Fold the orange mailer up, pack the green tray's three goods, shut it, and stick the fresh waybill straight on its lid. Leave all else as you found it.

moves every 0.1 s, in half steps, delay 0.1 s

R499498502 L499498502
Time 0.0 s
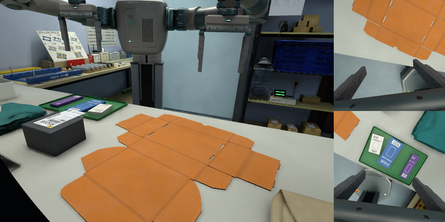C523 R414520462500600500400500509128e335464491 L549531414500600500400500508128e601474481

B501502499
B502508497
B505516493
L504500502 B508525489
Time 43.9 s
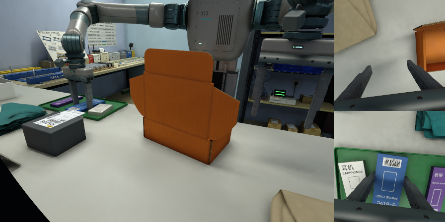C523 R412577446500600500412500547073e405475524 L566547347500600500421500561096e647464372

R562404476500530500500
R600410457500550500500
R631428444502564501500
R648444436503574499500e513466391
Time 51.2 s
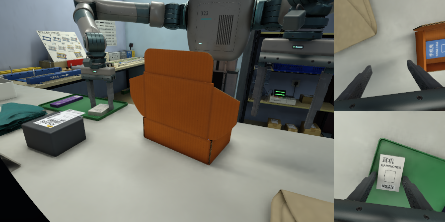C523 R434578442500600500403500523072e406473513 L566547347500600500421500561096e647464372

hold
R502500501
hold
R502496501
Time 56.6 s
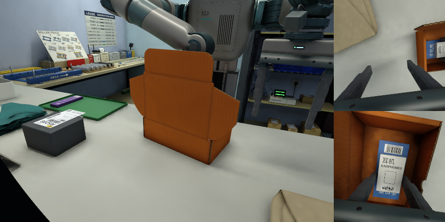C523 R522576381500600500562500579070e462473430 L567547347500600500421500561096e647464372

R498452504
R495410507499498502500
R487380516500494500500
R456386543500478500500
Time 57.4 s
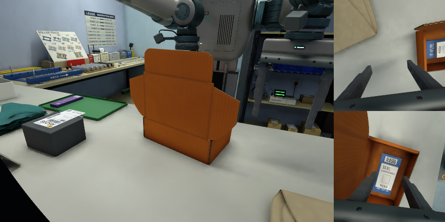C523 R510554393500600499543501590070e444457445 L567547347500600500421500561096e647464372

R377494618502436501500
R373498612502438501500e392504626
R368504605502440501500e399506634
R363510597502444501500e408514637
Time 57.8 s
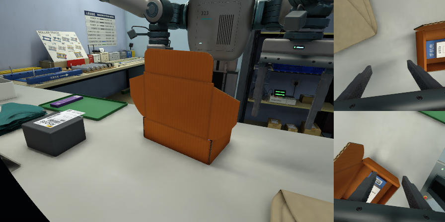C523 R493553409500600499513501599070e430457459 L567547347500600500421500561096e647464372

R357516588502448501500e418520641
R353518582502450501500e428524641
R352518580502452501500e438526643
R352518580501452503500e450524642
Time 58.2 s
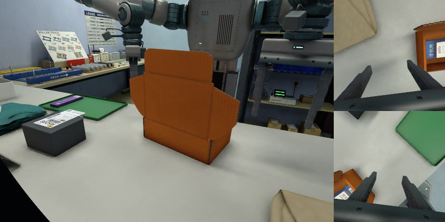C523 R470555423501600499482501598070e415459483 L567547347500600500421500561096e647464372

R352518580501452503500
R355518578501452503500
R355518578501452503500
R355518578501450503500e485528626
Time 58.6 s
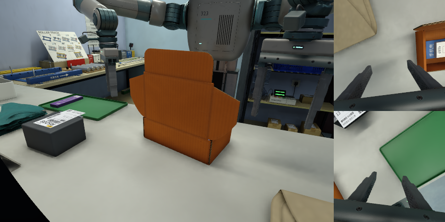C523 R442559437501600499453501588070e406465513 L567547347500600500421500561096e647464372

R353518578501450503500e492526614
R353516578499450502500e498528603
R353518578501452503500e502526594
R353518578501452503500e505526582
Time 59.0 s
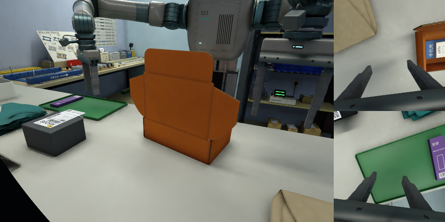C523 R421561448501600499433501574070e405469528 L566547347500600500421500561096e647464372

R354518576501450503500e506532574
R356516577499450502500
R363516575501454503500
R402510555501466503500
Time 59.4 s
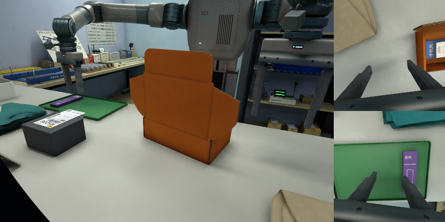C523 R394565462501600499414501550070e407475544 L566547347500600500421500561096e647464372

R447504530
hold
hold
R500496500
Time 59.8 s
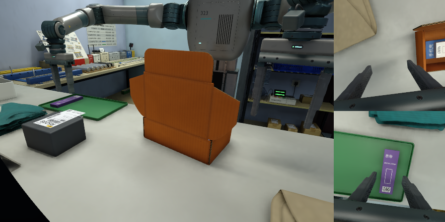C523 R384567467501600500408501540070e407476546 L566547348500600500421500561096e647464372

hold
hold
R504524500500500500490
R507550499
R508564501
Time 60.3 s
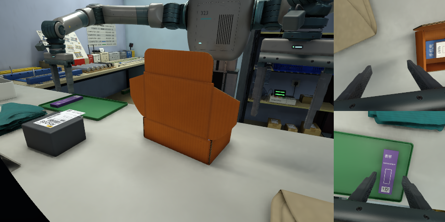C523 R384567467500600500408500540070e407476546 L566547348500600500421500561096e647464371

R506562500
R504544502
R502526501497500501477
R502512501
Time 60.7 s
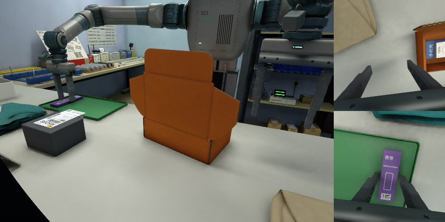C523 R385578467500600500408500540047e406478543 L566547347500600500421500561096e647464371

hold
hold
R502504501
R502498501499500502490
R506484500499502502500
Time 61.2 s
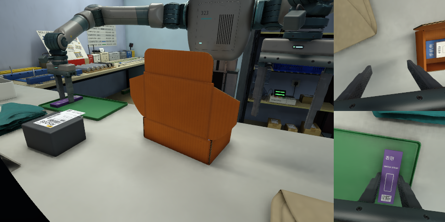C523 R385578467500600500408500540044e406478543 L567547348500600500421500561096e647464371

R527452487499510502500
R557420472500520500500
R594416450500532500500e498472478
R623434434501542498500
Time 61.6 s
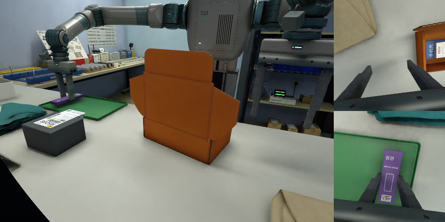C523 R390571464500600500411500546044e406476544 L566547348500600500421500561096e647464372

R640454424501548498500
R646462420501550498500
R648466420501552498500e494472400
R650466421499552497500e498470389
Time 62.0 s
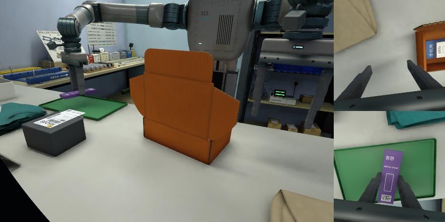C523 R411563452499600500427499568044e405472532 L566547347500600500421500561096e647464372

R650466421499552497500e503466384
R650466419499552497500e510468372
R650466419499552497500e517468364
R650466419498552499500e527468355
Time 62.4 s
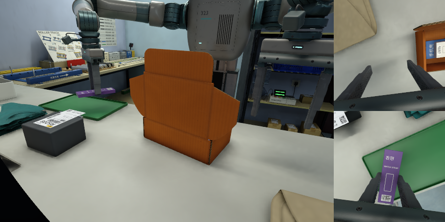C523 R435558438499600500450500586044e406466512 L566547347500600500421500561096e647464372

R650468419498552499500e534470354
R650470421498554499500e544472352
R651474422499558497500e556474348
R652482425499564497500e567476348
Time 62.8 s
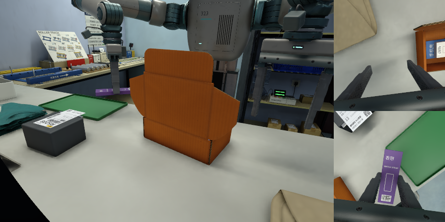C523 R459553425499600500477500597044e413461488 L566547347500600500421500561096e647464372

R654488425499570497500
R654494425498574499500
R652498425498574499500
R650500421499572497500e604500363
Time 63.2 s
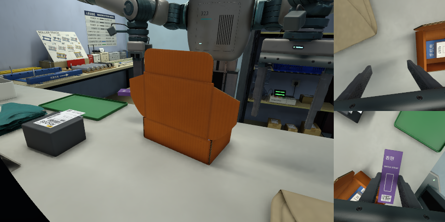C523 R484551412499600500516500599044e426458464 L567547347500600500421500561096e647464372

R643502412499564497500e612504371
R633506397498556499500e617508380
R623510386498548499500e622518388
R608512385498540499500e619524402
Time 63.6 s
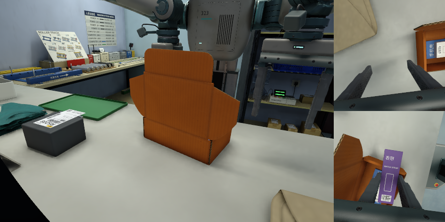C523 R507552397499600501550500587044e445459443 L567547347500600500421500561096e647464372

R576508415498526499500
hold
R513500484
hold
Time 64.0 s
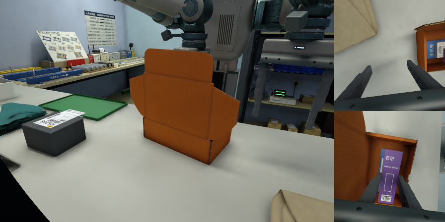C523 R520554384499600501562500579044e456461435 L567547347500600500421500561096e647464372

R497498501498500499500
hold
R499514502
R499540502
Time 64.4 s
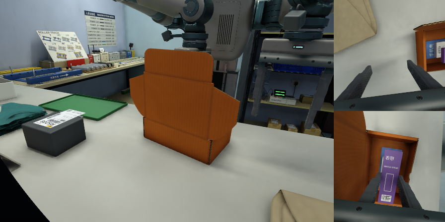C523 R519554384500600500562500578044e456461435 L567547347500600500421500561096e647464372

R497566503
R497580503
R498578504
R499562502
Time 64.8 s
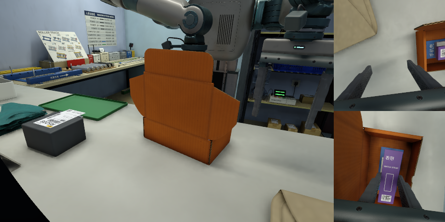C523 R519563383500600500562500578044e457467434 L567547347500600500421500561096e647464372

R499540502
R499522502
R498510504
hold
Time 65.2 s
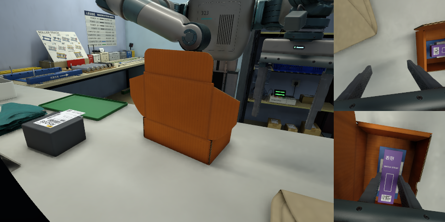C523 R519571383500600500562501578044e457472433 L567547347500600500421500561096e647464372

R498508504500500500510
hold
hold
hold
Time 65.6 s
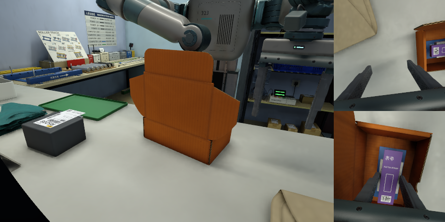C523 R519572384499600500562500579054e458473433 L567547347500600500421500561096e647464372

R499486502
R499466502
R495434507501488498500
R487402516501468498500
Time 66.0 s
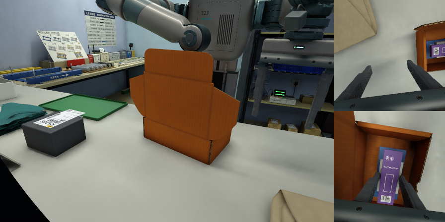C523 R519570383500600500562500578054e457472433 L567547347500600500421500561096e647464372

R480392527502446496500e469438528
R473402530502430496500
R468422530502422496540
R466438529502420496540
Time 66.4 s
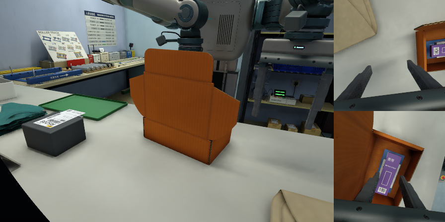C523 R516553387501600500536499593055e451461439 L567547347500600500421500561096e647464372

R465448527502418496528 L487488505500506500500
R464454529502418496500 L466470514500516500500
R464456529502418496500 L446452521498526499500
R463456528502418496500 L435440525498532499500
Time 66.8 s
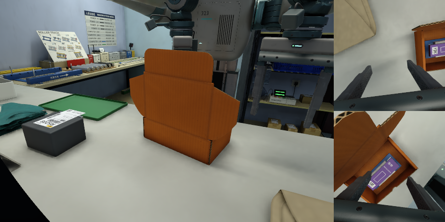C523 R511545391503600502490499600096e444459444 L564545348500600500424500565096e644462371

R463456528503418497500e474488526 L430438527500536500500
R463458526503418497500 L428438527500536500500
R461458521501418498500 L428442522501534498500e428472496
R459460515502418496500 L423446518501532498500e415470497
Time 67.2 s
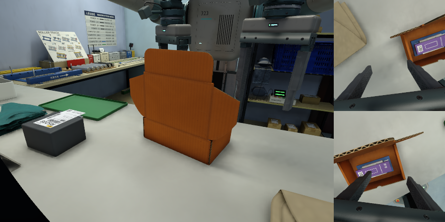C523 R504538395503600505447498585096e439457449 L553535352500600500438500579096e634458370

R452458506502418496500 L420454510502530496500
R445460492502418496500 L415466502505526493500
R433462468502420496500 L412480492506522492500
R416466437501422498500 L413488486505518489500
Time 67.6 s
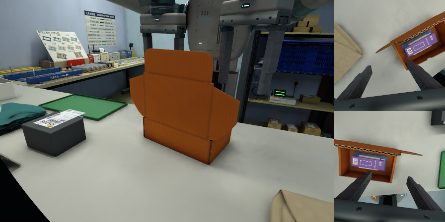C523 R498532395503600506417499556096e436457452 L541529353502600501451500587096e623455370

R421472430501436498500 L427494487504512491500
R447482450500460500500 L454496492
hold
R496494494499494502500 L497496501
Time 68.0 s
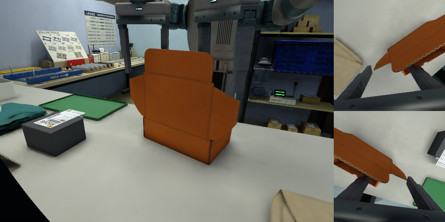C523 R485528386503600508403501522096e437458451 L529528351508600504458500591096e606455371

hold
hold
hold
hold
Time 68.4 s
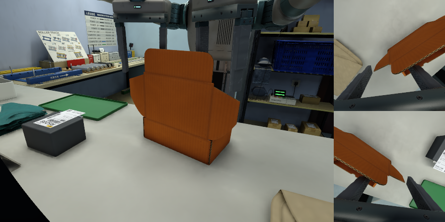C523 R485527385502600508402500520096e437458451 L528527351508600504458500591096e605455371

hold
R503522503 L501524503
R503546503e500524494 L503546503
R503560503 L502560501
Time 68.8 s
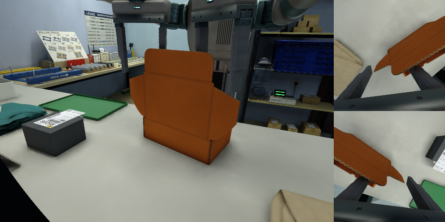C523 R485529385502600508402500520096e437460450 L528529351508600504458500591096e605457371

R502554501 L502554501e491526496
R503534503 L503534503e494516498
R504516506500500500460 L504516506500502500460
R508504512500500500460 L508502512500502500460
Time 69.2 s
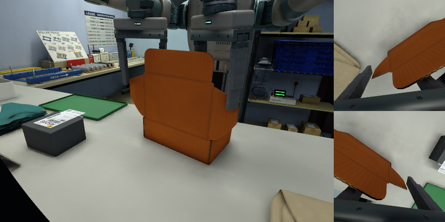C523 R485537385502600508402500520096e437463450 L528537350508600504458500591096e605460370

R511500515497500501460 L512500514499500502460
R513500516490506502460 L513500516494494508460
R511498515483512504460 L514500514491486516460
R511500511482524506474 L509500515491476516477
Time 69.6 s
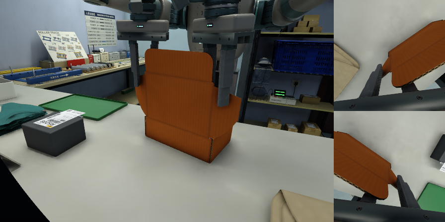C523 R486538387501600506402500521016e435462452 L530538352506600502457501590013e610460369

R510500508487534505500 L506500511493466512500
R510500506490542504500 L504500510494458510500
R510500506490548504500 L504500512492454510500
R513502510485550505500 L505500515490450513500
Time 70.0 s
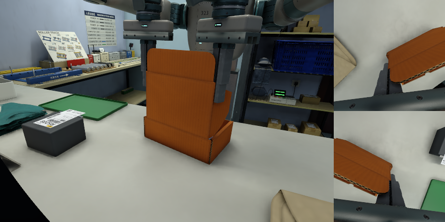C523 R488538388498600498408499539002e434461453 L531538354499600498442501581002e616459369

R516504513482550508500 L508502518487450516500e534490501
R521506517474546511500e504482500 L512506522482454523500e551492502
R525510523468540515500 L517510527475460529500e564492503
R527516529460530523500 L524516531467470534500
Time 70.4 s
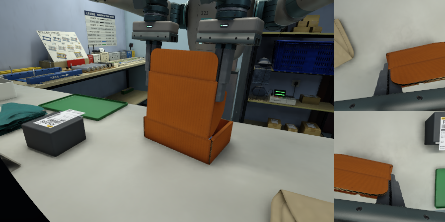C523 R491538390490599487421500561002e435458453 L532539357491599488422500563002e624457369

R529522534455518529500 L529522536461480538500
R530530536453508535500 L530530536456490538500
R530534538452502537500 L531534539454498537500
R526536537459498535500 L529534536459502531500
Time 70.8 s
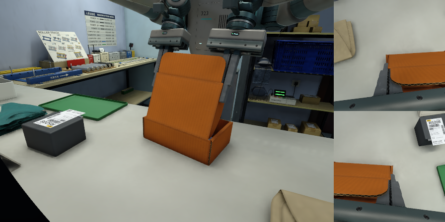C523 R495542394471589464427504568002e441457447 L536542362471588463417496556002e637462370

R522532531466498529520 L524532531466504525500
R515524521479498519500 L515522521479502515500
hold
hold
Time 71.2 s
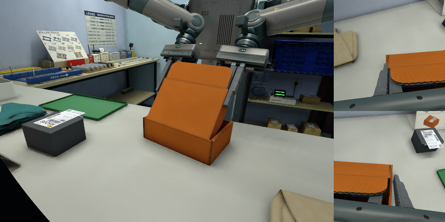C523 R498547399459575448425505566022e450462439 L539546366459574447418496558002e641472369

R501498507
R511494520510494498500
R524488536522488494500 L500504504503502499500
R536482549530490486500
